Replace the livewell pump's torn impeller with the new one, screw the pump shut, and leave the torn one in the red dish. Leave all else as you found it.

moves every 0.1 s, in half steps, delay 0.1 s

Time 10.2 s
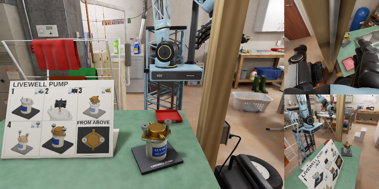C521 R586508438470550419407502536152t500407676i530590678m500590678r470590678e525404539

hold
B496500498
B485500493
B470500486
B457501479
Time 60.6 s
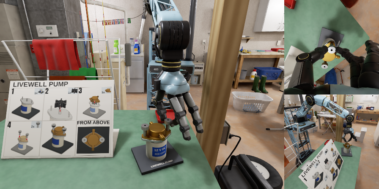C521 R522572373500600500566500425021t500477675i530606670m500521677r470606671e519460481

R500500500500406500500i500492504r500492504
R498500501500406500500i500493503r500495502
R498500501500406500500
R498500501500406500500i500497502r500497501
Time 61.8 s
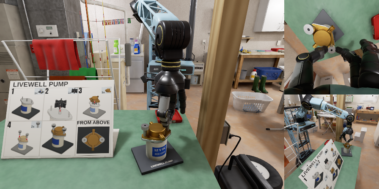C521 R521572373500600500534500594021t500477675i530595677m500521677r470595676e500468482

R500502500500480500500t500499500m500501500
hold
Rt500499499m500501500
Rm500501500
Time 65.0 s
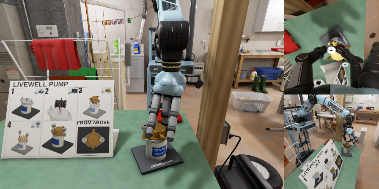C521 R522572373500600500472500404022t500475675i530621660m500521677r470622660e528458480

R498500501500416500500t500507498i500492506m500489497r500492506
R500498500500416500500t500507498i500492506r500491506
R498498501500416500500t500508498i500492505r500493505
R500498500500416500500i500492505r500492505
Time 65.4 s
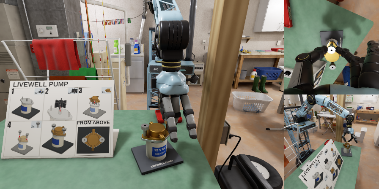C521 R522572373500600500539500408021t500476675i530610668m500521677r470611668e521459481

R500498500498416501500i500492505m500488496r500492505
R500498500498420501500i500492505
R498498501500448500500i500493504r500495503
hold
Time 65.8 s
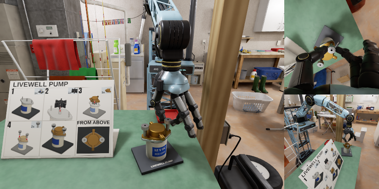C521 R522572373500600500578500438021t500477675i530602673m500521677r470603673e518460481

R500500500500498500500
R501500502500500500500
hold
R500498500
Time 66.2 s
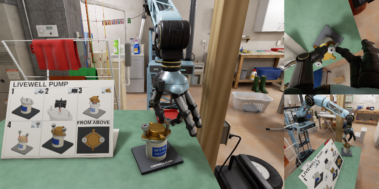C521 R522572373500600500581500441021t500477675i530599675m500521677r470601674e517460481

R500496500
R500492500
R500488500
R500488500
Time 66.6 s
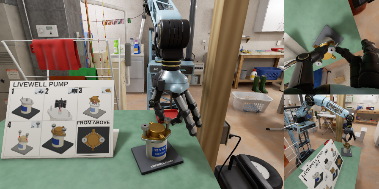C521 R521570373500600500581500441021t500477675i530599675m500521677r470601674e517460482

R500488500
R500488500
R500488500
R500488500
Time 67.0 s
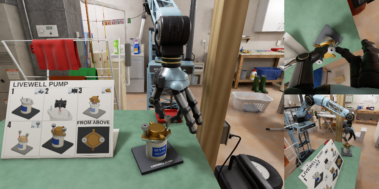C521 R522568373500600500581500441021t500477675i530599675m500521677r470601674e517459482

hold
hold
hold
hold
hold
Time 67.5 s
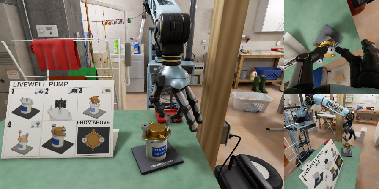C521 R521567373500600500581500441021t500477675i530599675m500521677r470601674e517459482

R500484504500506500500
R502474508500516500500
R504476516500536500500e506478515
R506490522500556500500
R504498528500570500500
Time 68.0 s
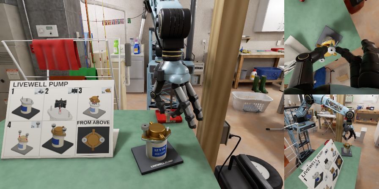C521 R522564375500600500573500431021t500477675i530599675m500521677r470601674e518456484

R506498531500574500500
R506498531502576499500
R507500528502576499500
R505500529500574500500
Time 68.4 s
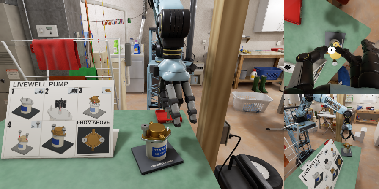C521 R523564381500600500523500403021t500477675i530599675m500521677r470601674e524449488

R509498532500574500500
R506496531500574500500
R506500531502574499500
R505500529502574499500
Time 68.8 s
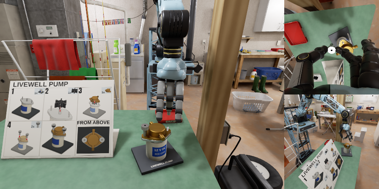C521 R524563387500600500476500403021t500477675i530599675m500521677r470601674e529444491

R508500530500576500500
R508498530500574500500
R508498530500574500500
R505500529500574500500
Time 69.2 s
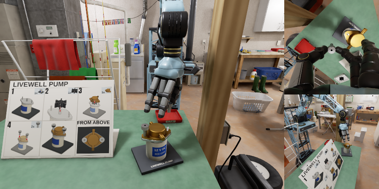C521 R526564393500600500425500434021t500477675i530599675m500521677r470601674e537439496

R505500529500574500500
R506500531502574499500
R507506528502572499500
R506530522500560500500
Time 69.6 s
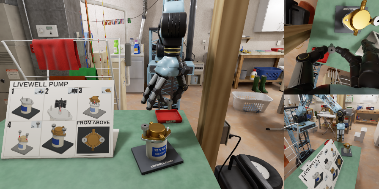C521 R527564399500600500403500475021t500477675i530599675m500521677r470601674e541436498

R504562519500546500500
R503590510500526500500
R499604503
R500604500e491544455
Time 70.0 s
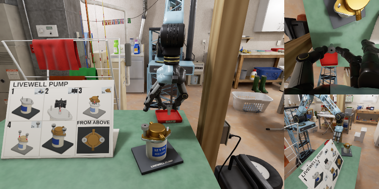C521 R527577403500600500400500510021t500477675i530599675m500521677r470601674e545441493

R500596500e489544460
R498572501e492534470
R501550502e497524479
R500530500e499514487
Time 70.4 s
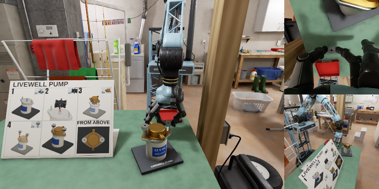C521 R527594403500600501400500509021t500477675i530599675m500521677r470601674e544447487

R500524500t500506498i500499500m500491497r500499500e500512491
R500514500t500502499m500497499e500508496
Rt500499500i500501500m500501500r500501500e499502498
Ri500501500r500501500
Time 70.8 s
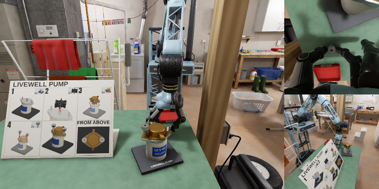C521 R527599403500600500400500509022t500476675i530598675m500522678r470600674e544450485

Rt500499500
Rt500499500m500501500
Rt500497500m500503500
Rt500492500i500508495m500507500r500508495
